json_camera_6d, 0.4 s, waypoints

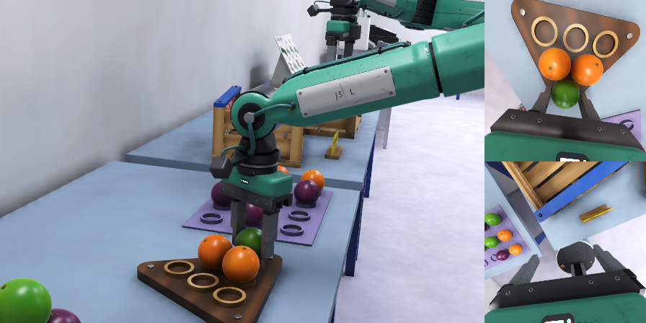R 250 -240 1475, -4 96 27, 49 -21 84, 110. L 16 128 892, -4 96 27, -70 -22 68, 53. Camera 415, 4 -96 -27
{"right": {"position": [0.250, -0.240, 1.475], "rotation": [-0.870, -0.165, 0.464, 0.491, -0.213, 0.845], "gripper": 0.110}, "left": {"position": [0.016, 0.128, 0.892], "rotation": [-0.710, 0.160, -0.686, -0.703, -0.219, 0.676], "gripper": 0.053}}

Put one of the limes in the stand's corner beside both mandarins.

{"right": {"position": [0.251, -0.241, 1.475], "rotation": [-0.870, -0.166, 0.464, 0.491, -0.212, 0.845], "gripper": 0.110}, "left": {"position": [0.016, 0.134, 0.893], "rotation": [-0.710, 0.155, -0.687, -0.703, -0.223, 0.675], "gripper": 0.068}}
